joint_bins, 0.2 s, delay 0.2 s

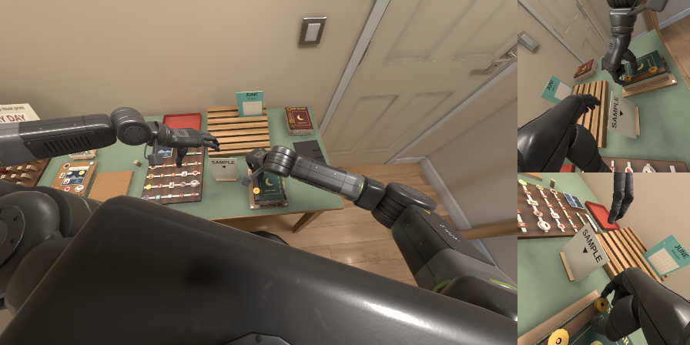R joints 51 11 -85 99 30 -62 38, 353 127 79, -1 0 -100, 61 80 -1, 21, tips 15 22 124, 15 72 125, 6 43 73, -10 41 65, -22 39 58. L joints 95 94 -121 128 79 -34 -10, 307 314 163, 0 0 -100, -73 68 0, 96, tips 15 23 117, 21 -117 118, 4 -118 119, -13 -118 115, -28 -115 94. Torso joints 396. Base. Head 17 62. Camera 52 21 669, 45 14 -88, 29 -96 0

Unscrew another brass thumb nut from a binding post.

124 119 128 124 114 106 155 37 128 130 128 128 125 128 128 128 129 128 128 128 128 128 128 128 128 128 128 127 128 129 255 128 128 128 128 128 128 128 128 128 128 128 128 128 128 128 128 128 128 128 128 128
